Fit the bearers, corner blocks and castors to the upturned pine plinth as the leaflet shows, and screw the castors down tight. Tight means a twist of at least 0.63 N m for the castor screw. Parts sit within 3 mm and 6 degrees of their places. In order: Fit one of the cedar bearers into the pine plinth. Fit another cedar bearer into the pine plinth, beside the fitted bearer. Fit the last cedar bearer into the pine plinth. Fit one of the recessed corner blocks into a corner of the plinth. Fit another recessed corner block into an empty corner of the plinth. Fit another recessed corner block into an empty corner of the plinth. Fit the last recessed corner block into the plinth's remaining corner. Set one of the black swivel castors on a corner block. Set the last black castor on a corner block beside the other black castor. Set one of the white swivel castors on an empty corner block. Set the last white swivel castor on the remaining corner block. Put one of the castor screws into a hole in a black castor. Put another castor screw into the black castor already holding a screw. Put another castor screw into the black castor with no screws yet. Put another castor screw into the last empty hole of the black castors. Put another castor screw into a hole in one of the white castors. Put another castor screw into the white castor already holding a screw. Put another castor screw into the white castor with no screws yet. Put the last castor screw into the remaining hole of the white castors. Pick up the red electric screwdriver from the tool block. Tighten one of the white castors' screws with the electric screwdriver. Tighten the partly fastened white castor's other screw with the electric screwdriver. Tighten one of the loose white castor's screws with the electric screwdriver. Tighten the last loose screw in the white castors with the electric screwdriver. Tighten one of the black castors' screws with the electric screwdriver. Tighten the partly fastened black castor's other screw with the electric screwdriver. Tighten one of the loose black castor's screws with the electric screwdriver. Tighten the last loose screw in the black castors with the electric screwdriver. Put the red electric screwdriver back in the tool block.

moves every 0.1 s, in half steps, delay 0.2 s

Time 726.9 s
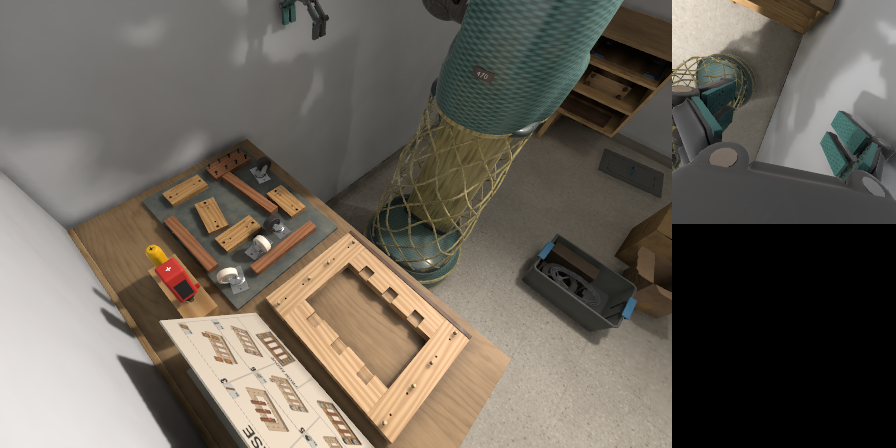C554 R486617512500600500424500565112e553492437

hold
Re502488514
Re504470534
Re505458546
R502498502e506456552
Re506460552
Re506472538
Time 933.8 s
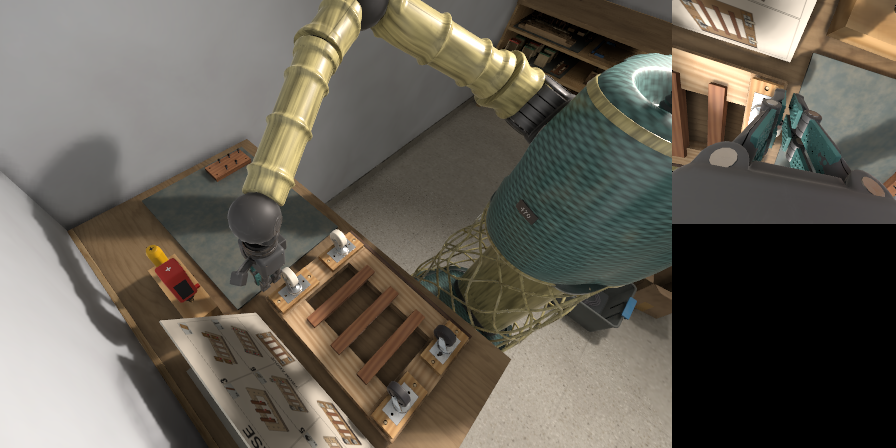C554 R480670324500600501430499571008e518564427

R588490405498500500500e514482426
R590490407e516484426
R594492409e519484423
R594492409e521488419
R592490409e523490419
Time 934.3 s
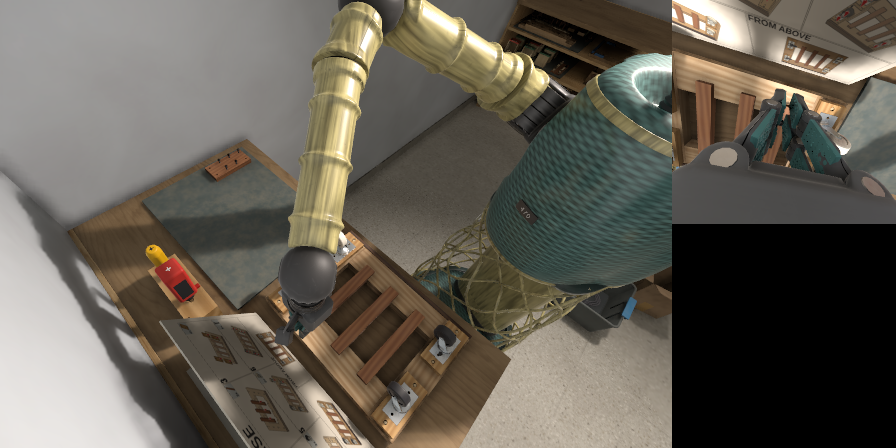C554 R504668299500600500430500571008e522559406

R591490413e527490418
R589492415500502500500e529492422
R582492422e530496426
R573494431e527498435
R562500441
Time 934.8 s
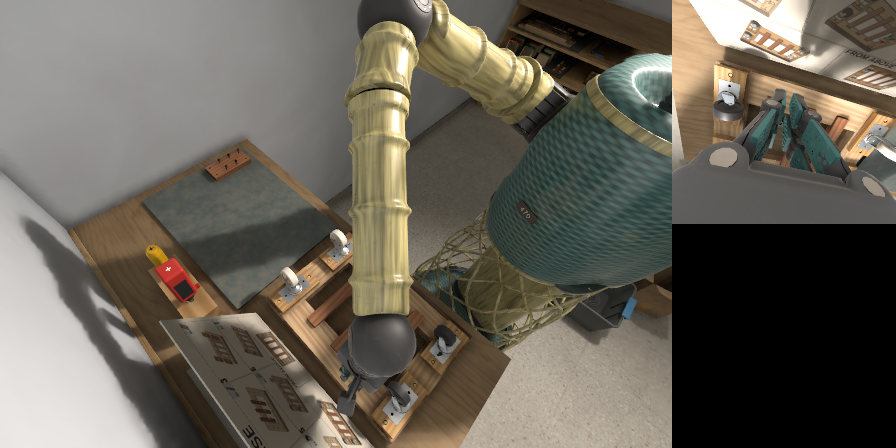C554 R528666276499600501431499572008e530556384

R551508450
R542520461
R531530470e506520467
R520536482
R509538491
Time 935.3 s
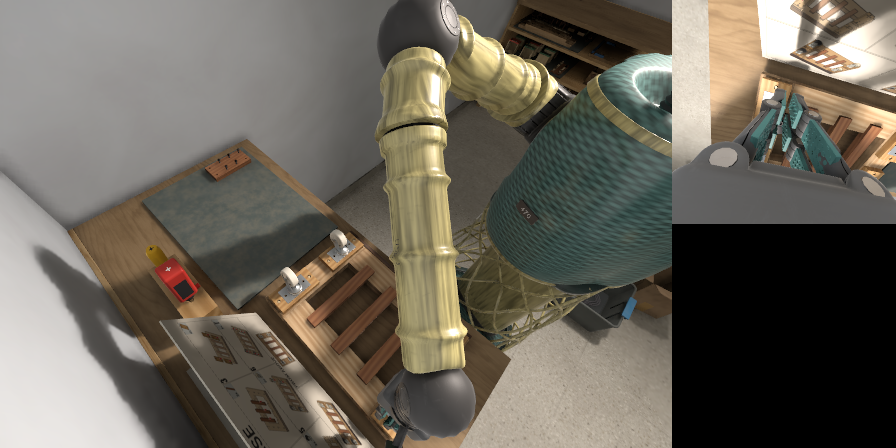C554 R541669263500600501431499572008e535558371

R504532496
R502522500
R500514500
R500514500
R500512500
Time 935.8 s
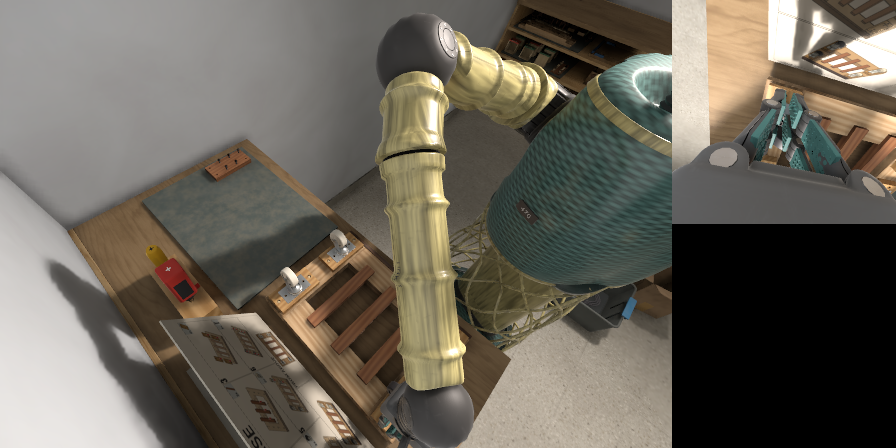C554 R542677262500600500431499572008e535562367

R500510500
R502508500
R502506500
R500504502
hold
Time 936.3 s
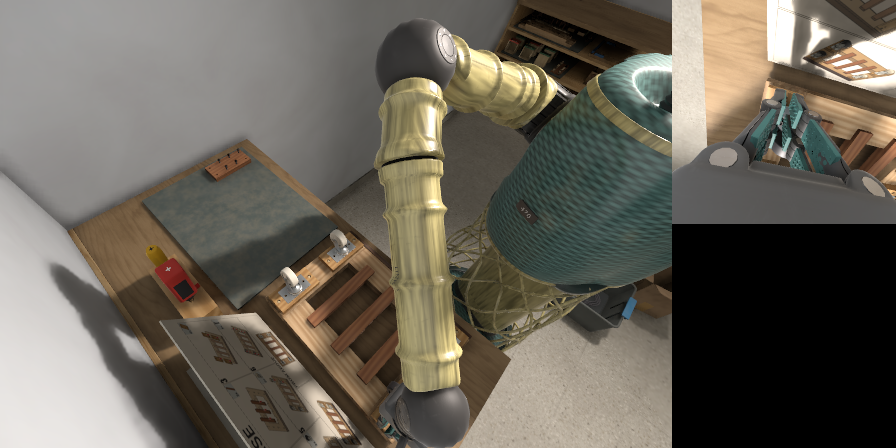C554 R542679262500600500431500572008e535563367

R500502500
hold
hold
hold
hold
hold
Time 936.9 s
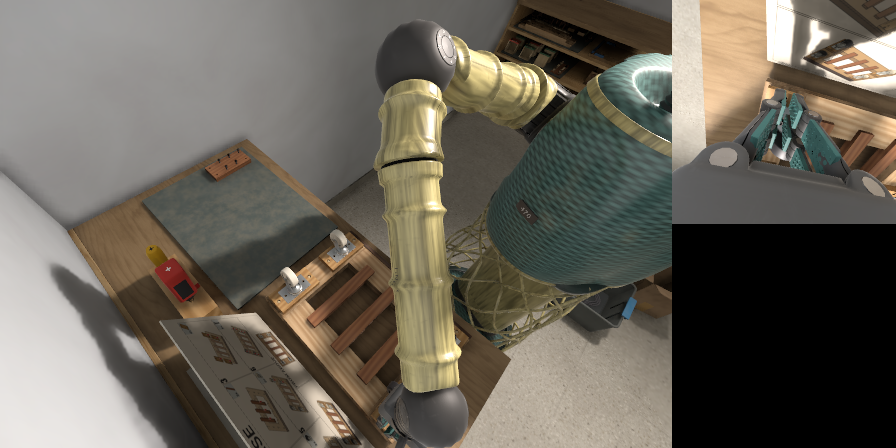C554 R542680262500600500431499572008e535563366

hold
R500500502
Re495506507
hold
hold
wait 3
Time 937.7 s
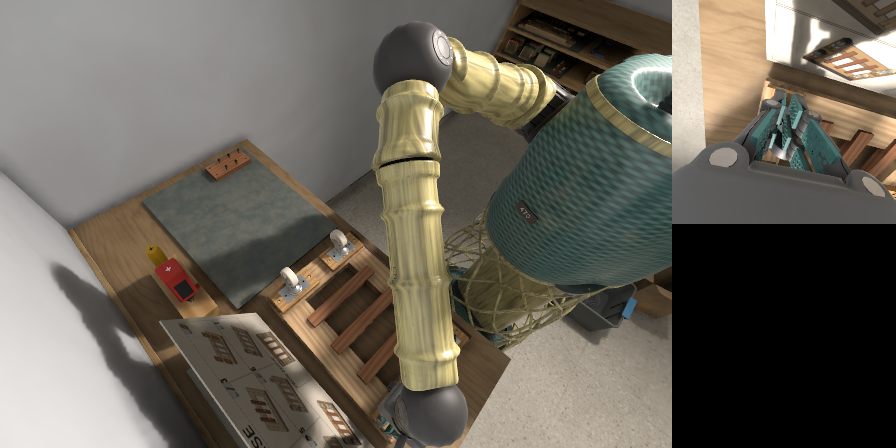C554 R542680262500600500431500572008e534564367

hold
R500502498
R502504498
R504506498498500502500
R502508500
R500510500
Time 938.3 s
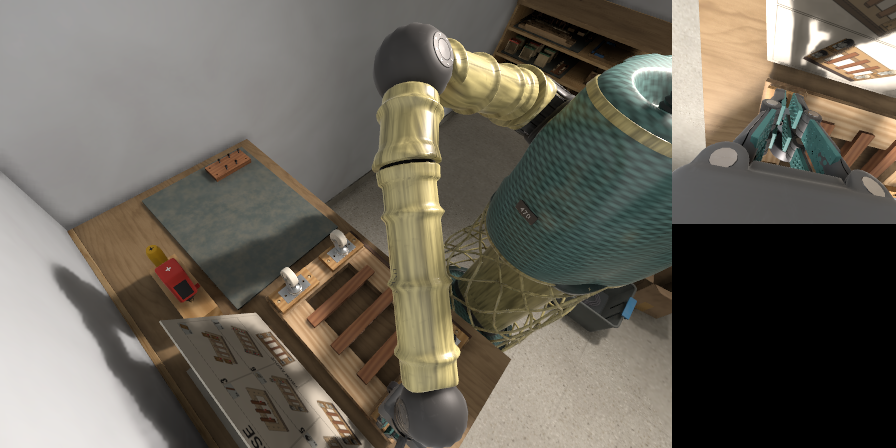C554 R542681262499600500431500572008e535564367

R500510500
R500510500
R502508500
R502508500
R500508500
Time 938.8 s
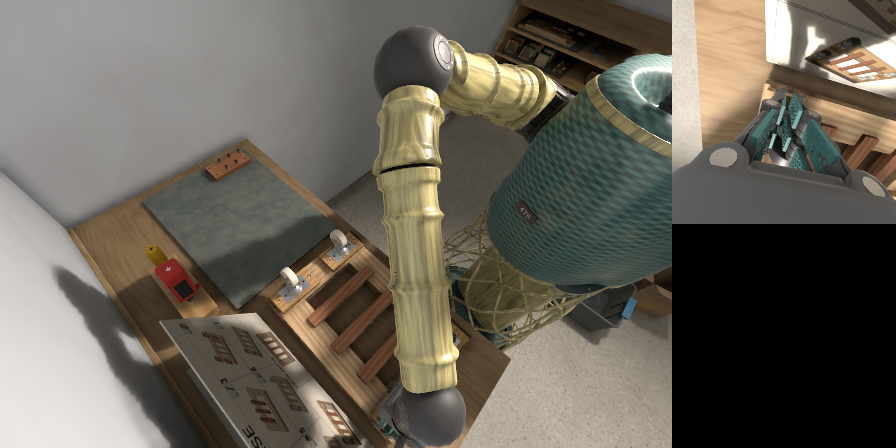C554 R542683262499600500431499572008e535565366

R500506500
hold
hold
R500500500500500500512
hold
hold
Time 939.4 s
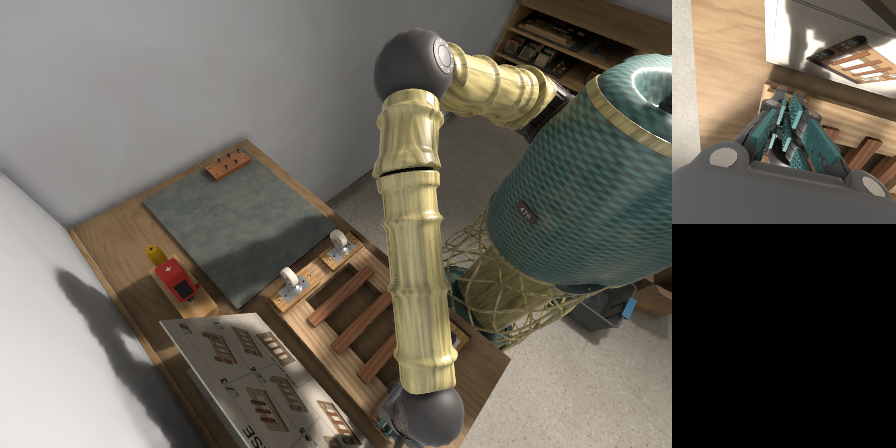C554 R542685262499600500431499572008e535566365

hold
R502496500
R500486500
R500470500
R497444506e500474520
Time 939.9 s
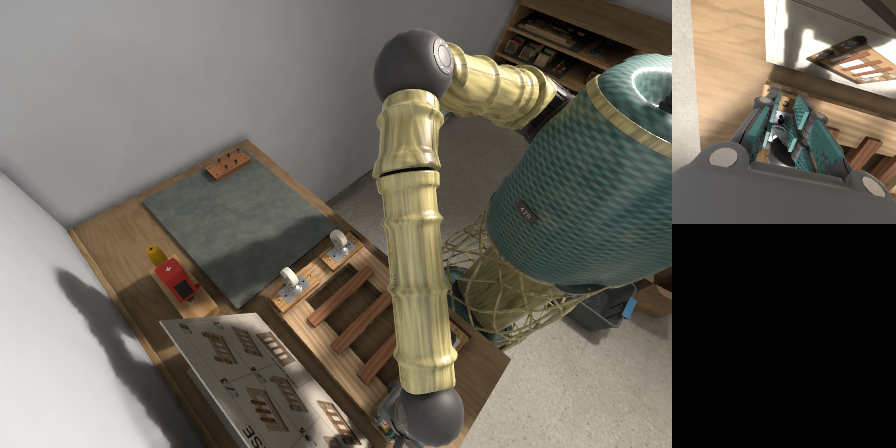C554 R542684262499600500431499572020e535565366

R493426513e498466532
R485428528e495462545
R479440543
R469462562
R458478575e478480575
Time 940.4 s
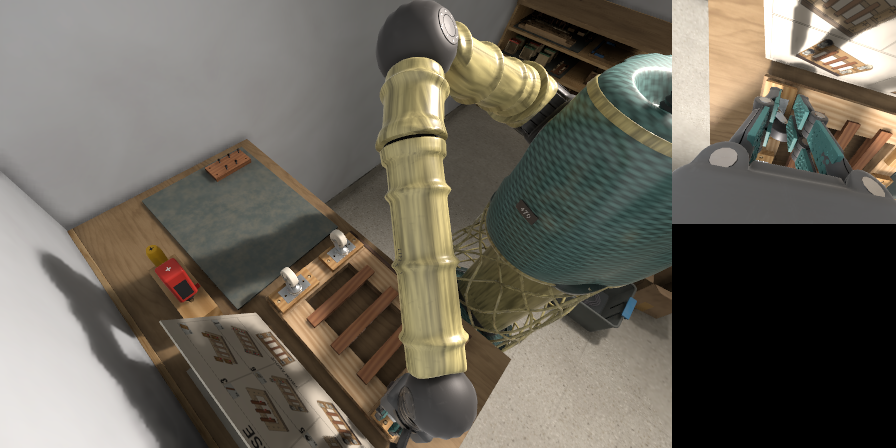C554 R540669266499600499431500572020e534556375

R452496590e472490586
R445504601e470494592
R442506609502498498500e473494600
R441508614e476496603
R439508616e480498607
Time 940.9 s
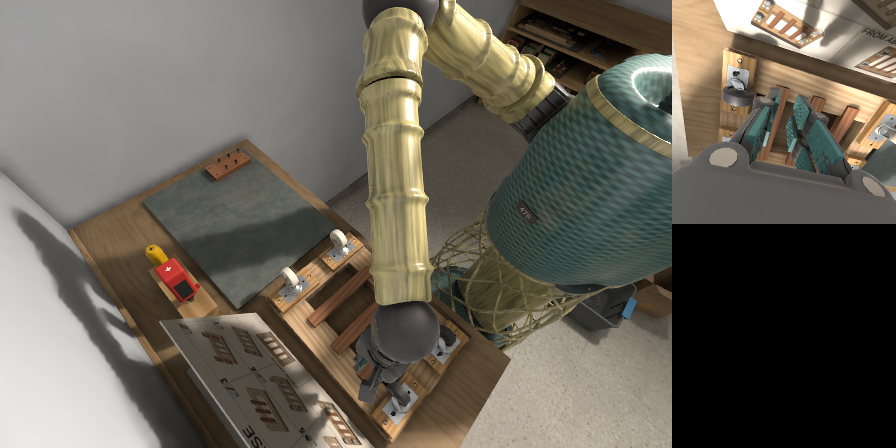C554 R526665292499600499430500572020e527552399

R437508618502500500503e484500610
R437508618e488504610
R437508618e492506608
R437506618e498508609
R437508618e502512606
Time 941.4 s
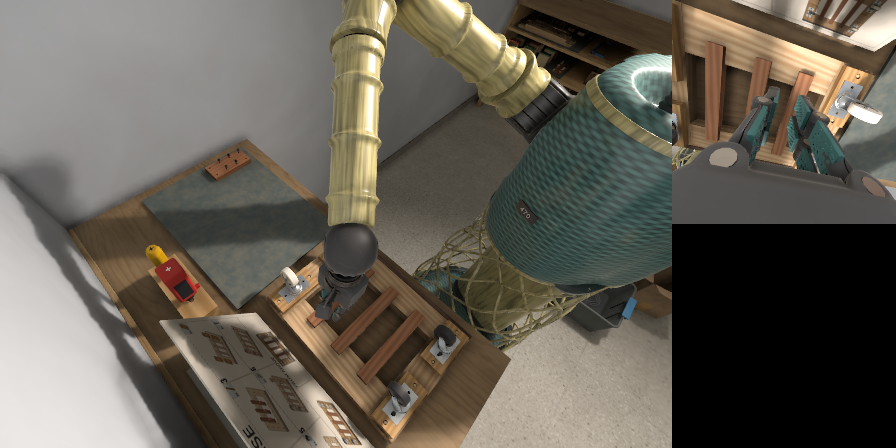C554 R511667320500600499430500571023e523553429

R439508618e506514604
R439506616e508516602
R437508616502498500500e511518599
R437508616e515520595
R437508618e519522594
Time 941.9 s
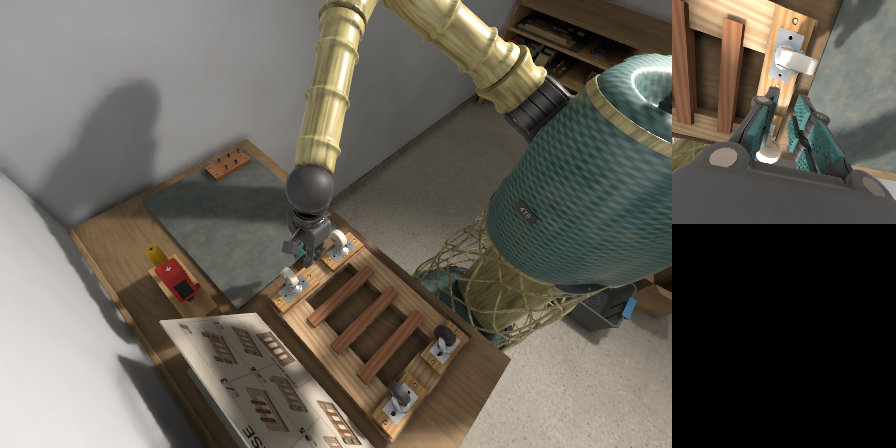C554 R494670352500600499430500571023e525557458

R439506616e522524590
R439508616e524526584
R439508616502500502503e523528578
R437506616e525526574
R437506616e526526567
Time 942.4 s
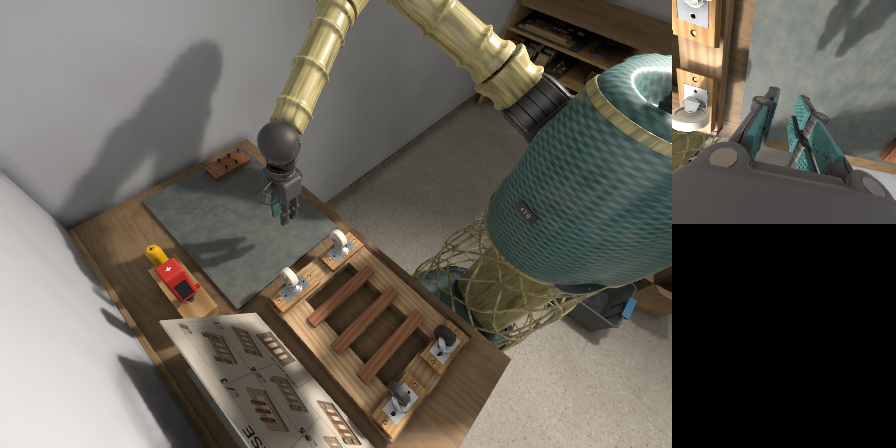C554 R477672384500600500429500571023e531564482

R437508618500498500500e525528564
R439508616e522530556
R437506616e522528550
R439506614e519526542
R440506610e516526536
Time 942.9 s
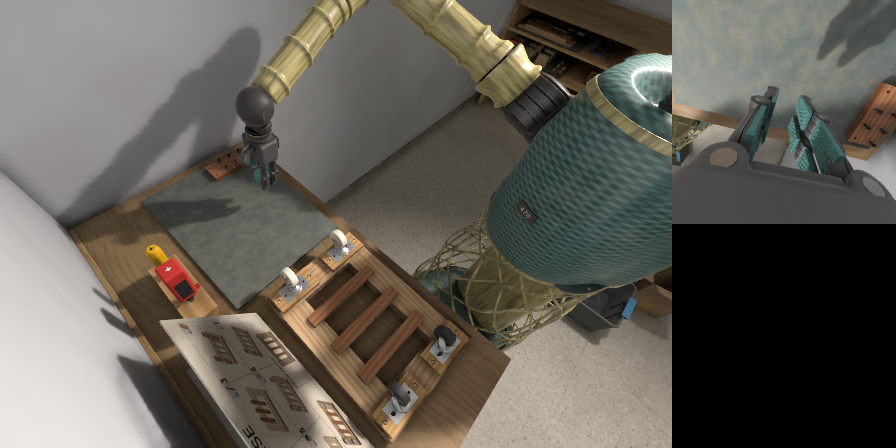C554 R460674415500600499428501570026e537572499

R443506603502500502500e511526529
R449506596e508520521
R453504586e506518515
R460506575e503518512
R465506566e499518508
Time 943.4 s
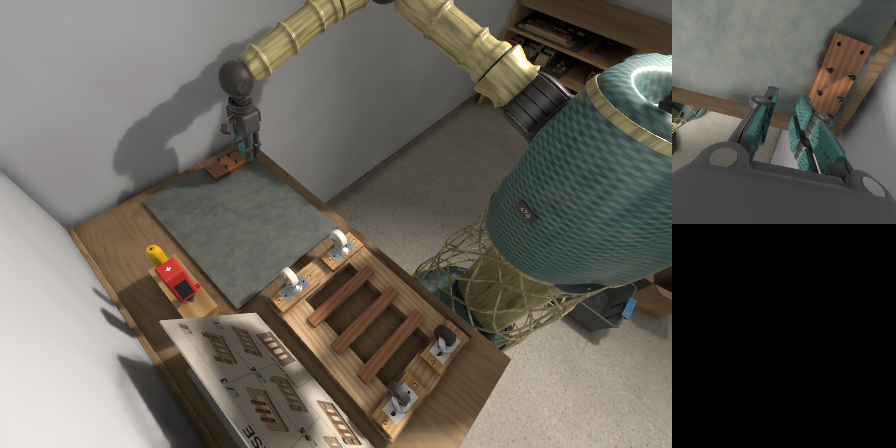C554 R445676444500600499428501570026e541579506

R470506554
R477508543502500500503
R483514530
R488516519
R495516509
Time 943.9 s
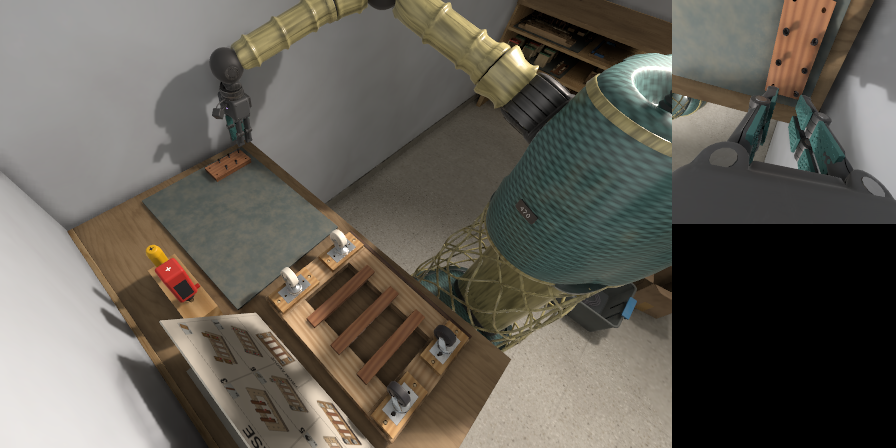C554 R437679460501600500428501570029e540583507

R500514502
R502510498
R502508498
hold
R500502500
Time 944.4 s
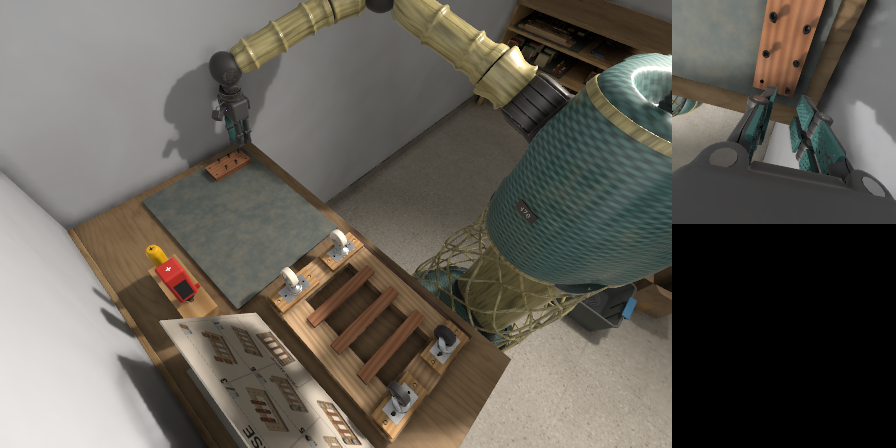C554 R436683462500600500428500570029e539584507

hold
hold
R502498498
hold
R502498498
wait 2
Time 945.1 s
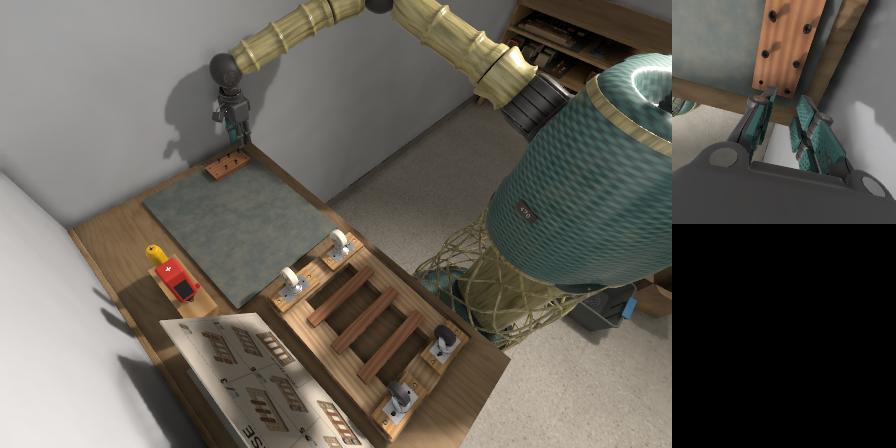C554 R436684462500600500428500570029e539584507

hold
hold
R502496498
hold
R502498498
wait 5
R500512500500498500500
R498526500500496500500
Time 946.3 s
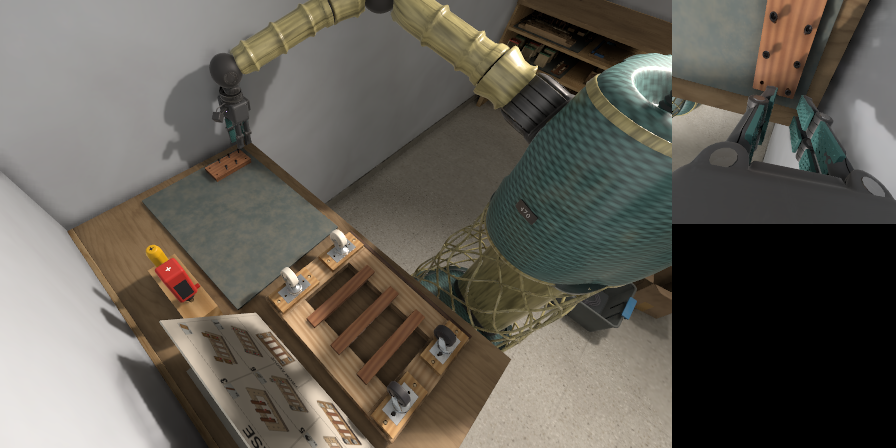C554 R436683461500600500428500570029e539584507

R500530500e494518499
R500524498
R502518498
R502510498
R502506498
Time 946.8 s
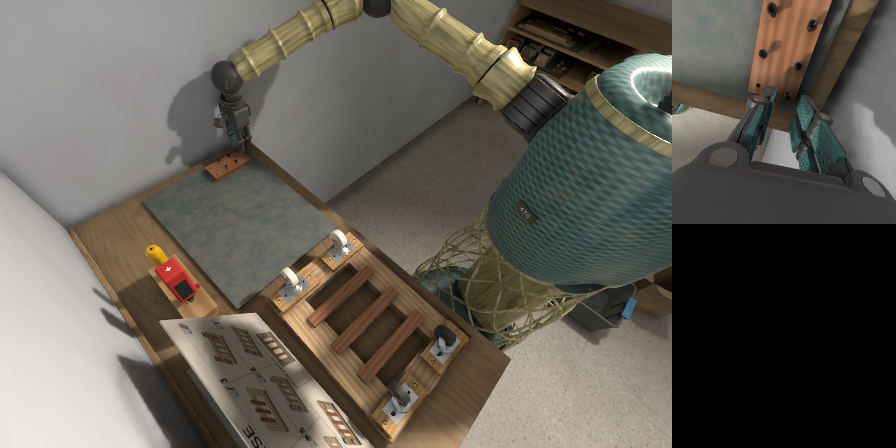C554 R435690462501600500427501568029e538587506

hold
hold
R502498500500500502471
hold
hold
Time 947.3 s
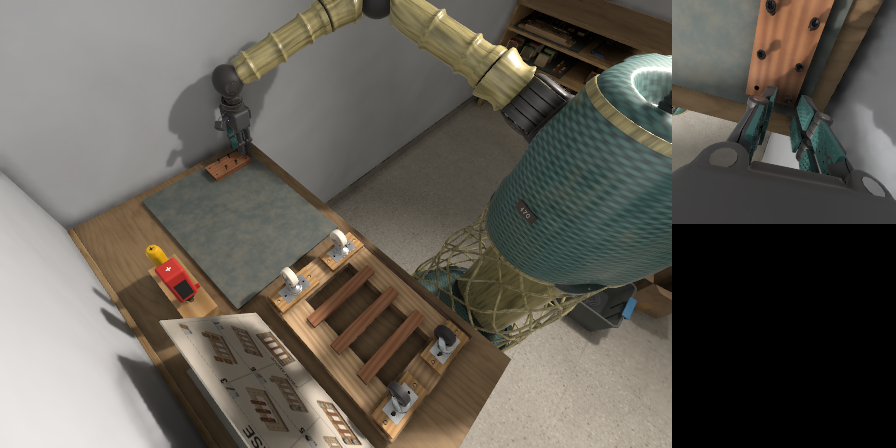C554 R435691462500600500427500568029e538587506

hold
hold
hold
R500486498
R502470498
R505452493
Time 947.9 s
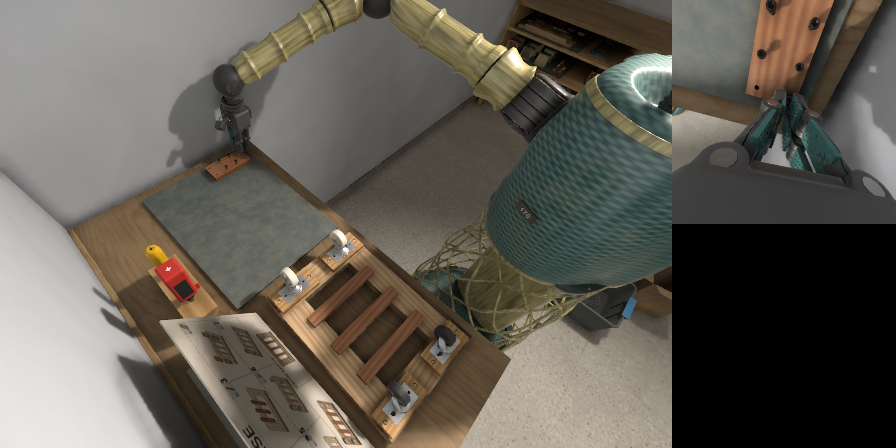C554 R435691462500600500427500568008e538587506

R511446487
R519456472e509482505
R529474456e506486503
R536488444e504488500
R543492435500500498500e502490498
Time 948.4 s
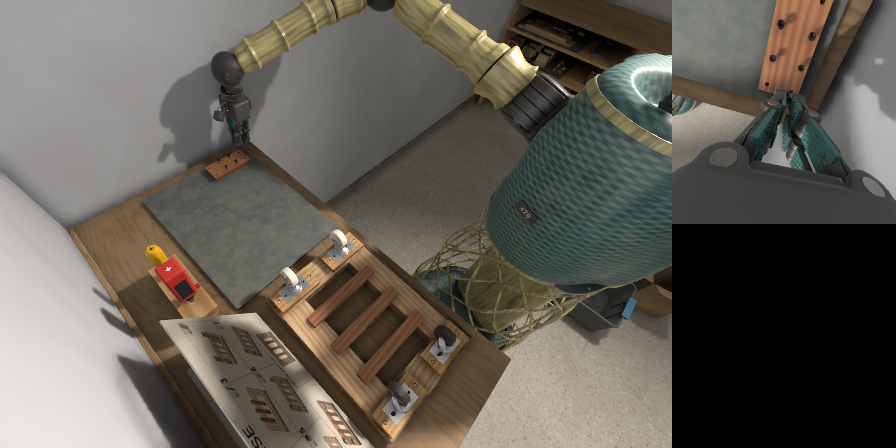C554 R438680457499600500427500569008e541582508

R553494421
R560492411
R565492402e496476484
R570492393e492478479
R574492389498502500500e489476473
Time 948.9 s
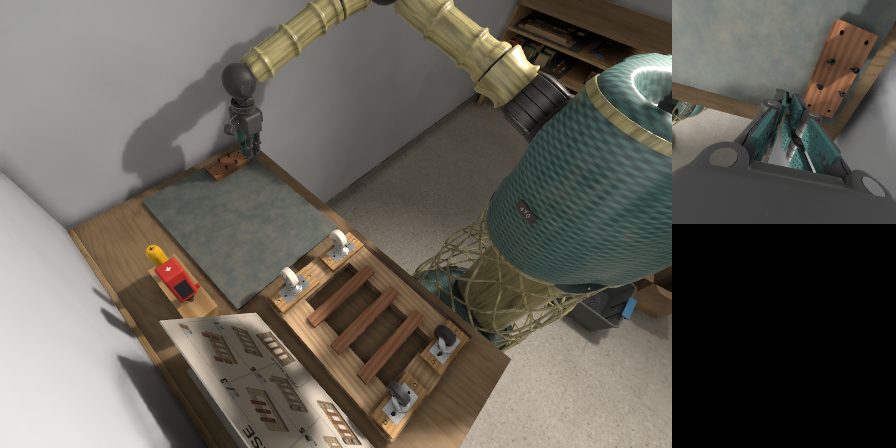C554 R453678435500600500427499569008e541577505

R574492389e484474464
R574492389e481472456
R574494389500500498500e478470450
R574494389e476472444
R574492389498502498500e475472438
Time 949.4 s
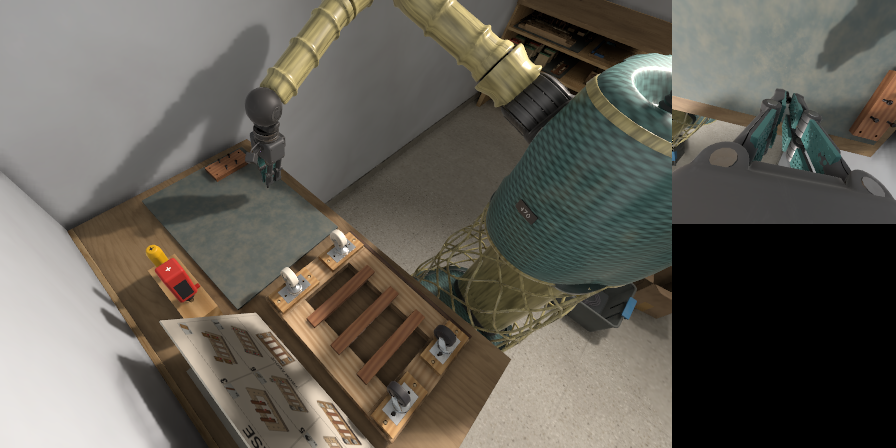C554 R473676405499600501428499569008e536569495

R576494389e476468432
R574494389e475472426
R574492389e475474420
R574492389e476474414
R574494389e478474410
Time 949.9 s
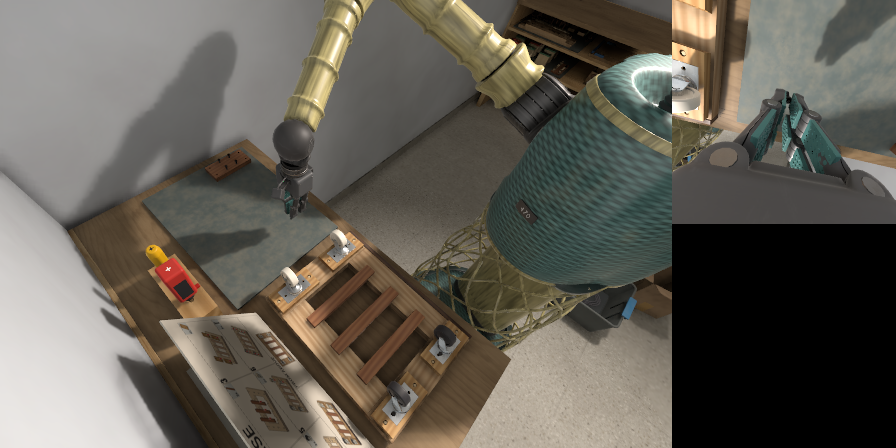C554 R491675379499600500429499570008e530560476

R574494389500502498500e479478404
R574492389e483478401
R574492389e486480397
R574494387498500500500e490482394
R574494389e496484392
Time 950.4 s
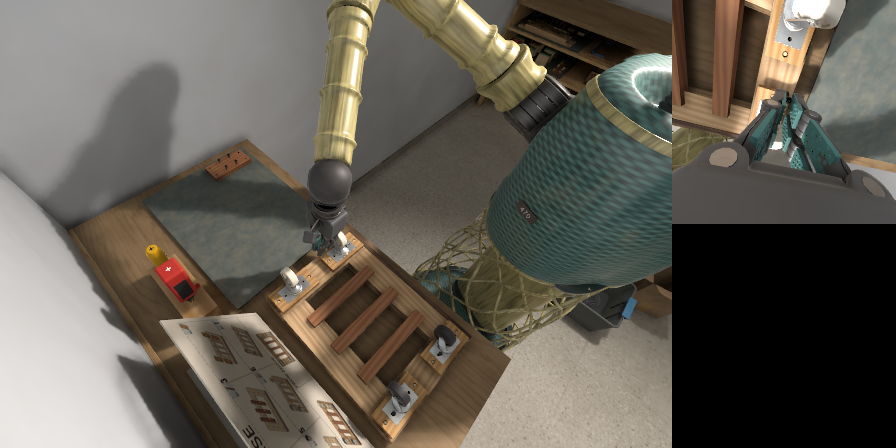C554 R511673349500600501429499571008e525553449

R574494389e500486391
R574492389498502498500e505488387
R574492389e507492388
R572492391e512496392
R571494395e516498395
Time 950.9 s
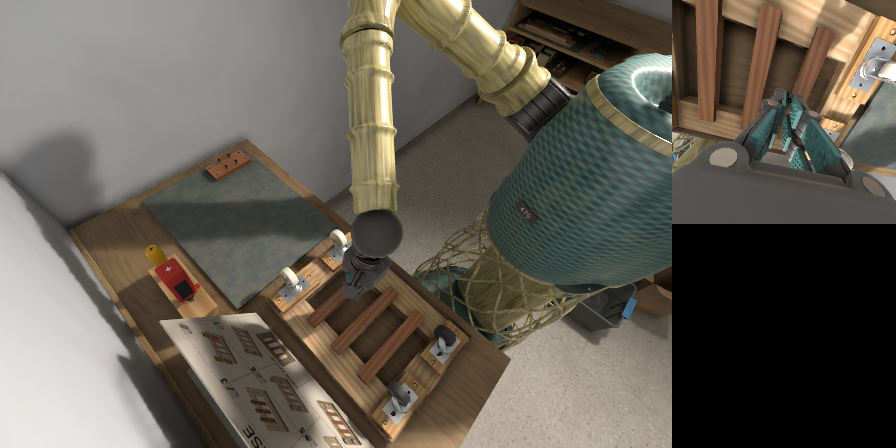C554 R531671320500600501430500571008e525549419

R565494400e519500401
R560494409498502500500e520502411
R555496417e521504419
R546498430e520506429
R541500439e517508440
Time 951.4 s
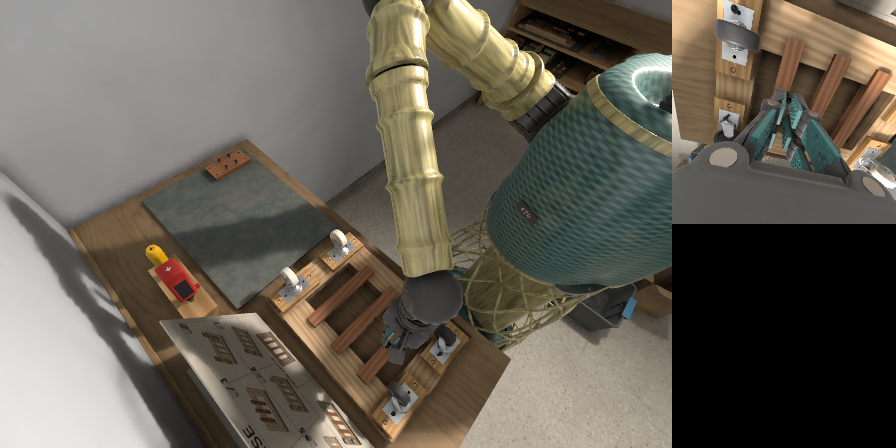C554 R548670293500600500431500572008e531549392

R535506450e514510448
R527512459e513510456
R519516472e508512467
R512522483e503514475
R503522492e500512484
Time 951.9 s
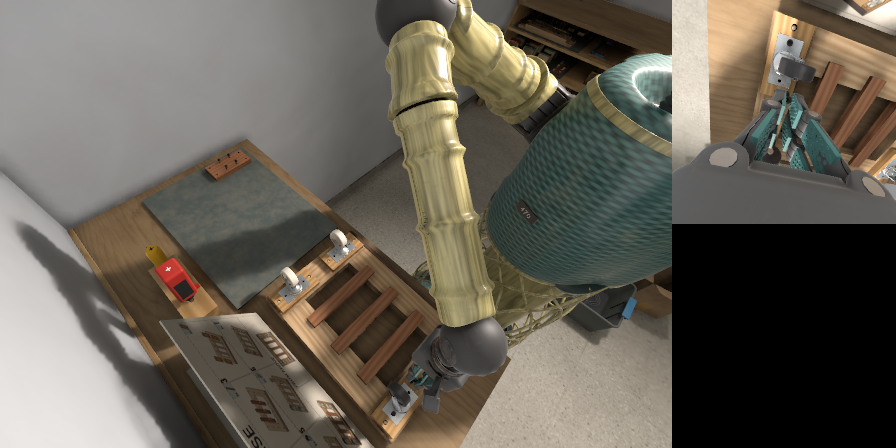C554 R558671279500600500431500572008e535552379

R502520498e499510490
R500516500e497508494
R500514502e498508496
R500510500
R500510500
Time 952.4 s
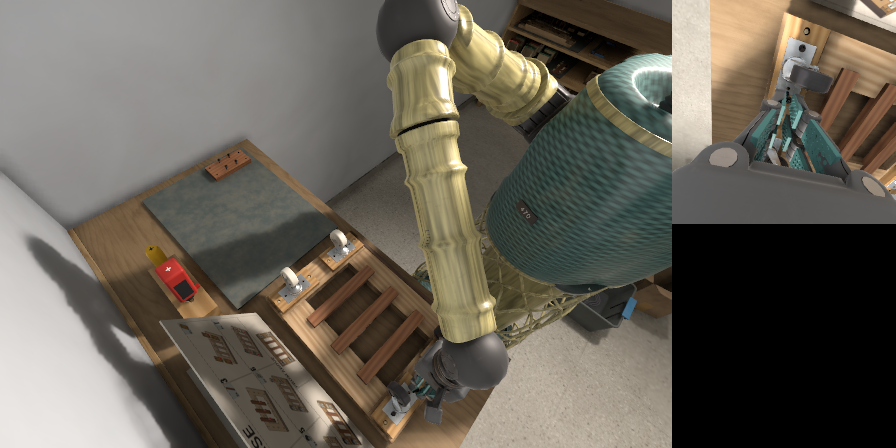C554 R559677278500600500431500572008e534555376

R500508500
R500508500
hold
R500502500
hold
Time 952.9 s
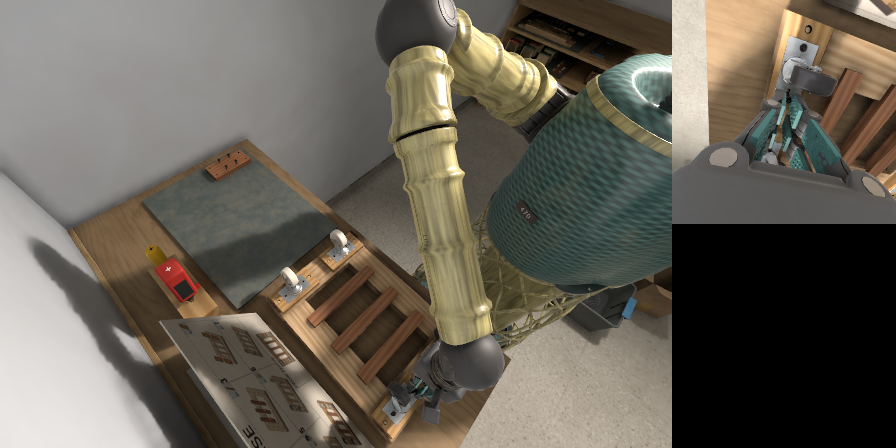C554 R559679278500600500431500572008e534556376

hold
hold
hold
hold
hold
hold
R500502502
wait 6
R500502500
R498504500
R498508500
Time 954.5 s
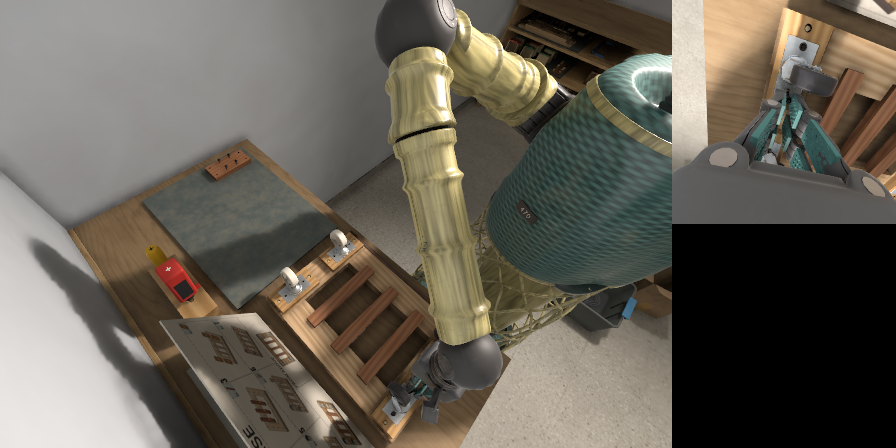C554 R559680278500600500431500572008e534556376

R500508500500498500500
R500510500
R500510500
R500510500
R500508500
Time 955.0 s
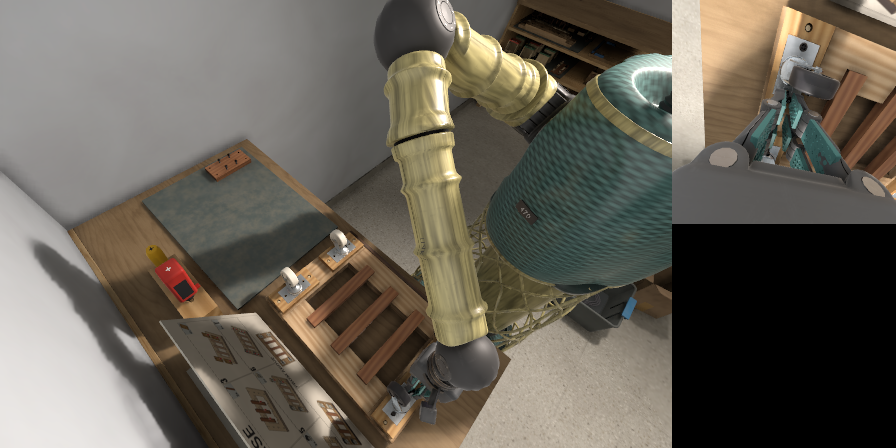C554 R558682278500600500430500571008e534557375

R502508500
R502508502
R500506502e496508498
hold
hold
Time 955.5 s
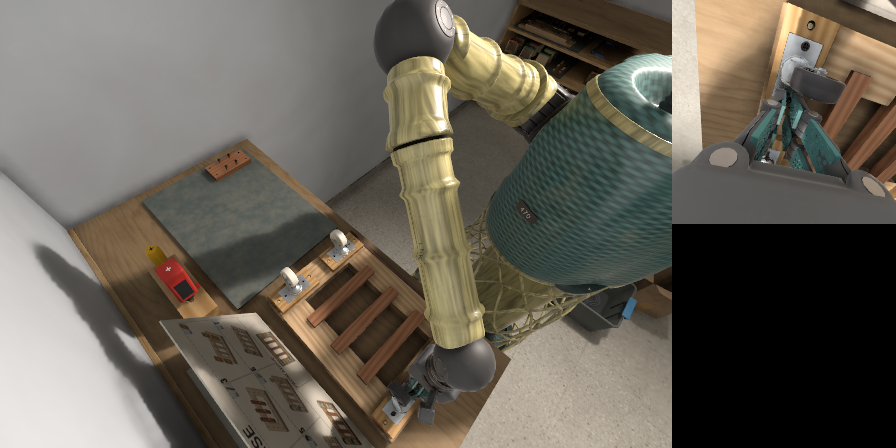C554 R559684278500600500430500571008e533558374

hold
hold
R500500500500500500512
hold
hold
hold
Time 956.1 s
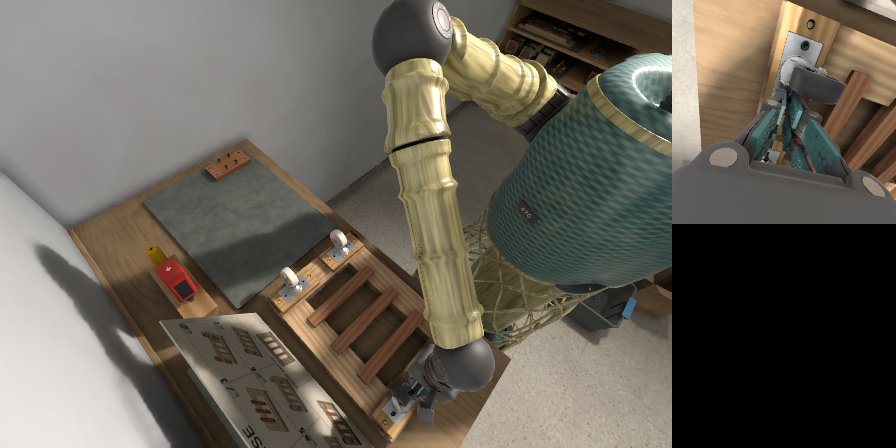C554 R558684278500600500430500571013e533558374

R502494500
R500482500
R498460502
R495434507e503468530
R488424516e499466544
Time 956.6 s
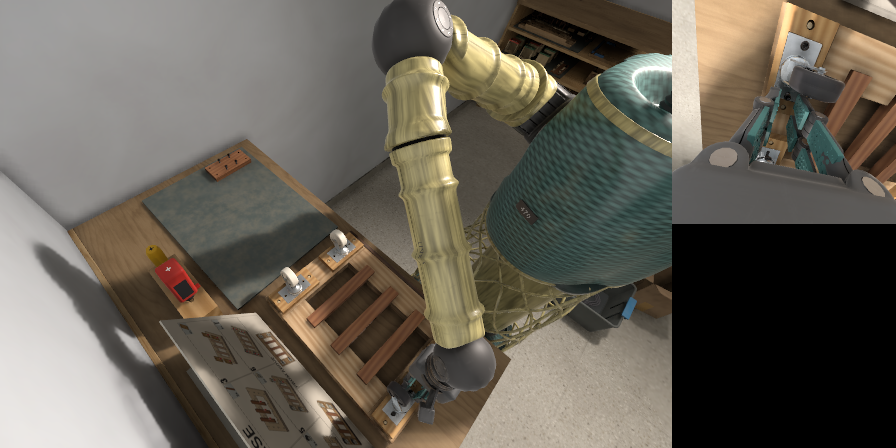C554 R558680278500600500430500571020e534556376

R475432529e496470553
R465450542e489476564
R452470556e484486568
R439488569e479494577
R429500581e474502586
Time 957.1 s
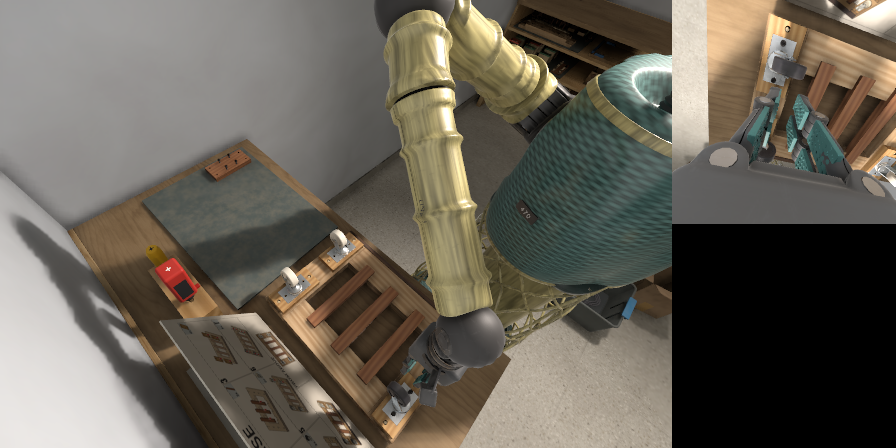C554 R552665285500600499430500571020e532548391

R424506589e474504594
R418508596e477508597
R418508596502498500503e479512599
R416508596502498502503e483514599
R417510598e487516598
